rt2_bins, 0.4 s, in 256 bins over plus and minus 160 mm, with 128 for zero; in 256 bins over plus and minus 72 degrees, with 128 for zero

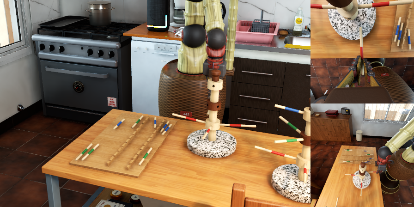R 446 155 143, -11 0 -99, -9 -100 1, 8. Base. Camera 2093 287 795, -90 -21 -38, -23 97 0

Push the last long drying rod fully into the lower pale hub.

0 139 148 124 128 128 128 246 128 128 128
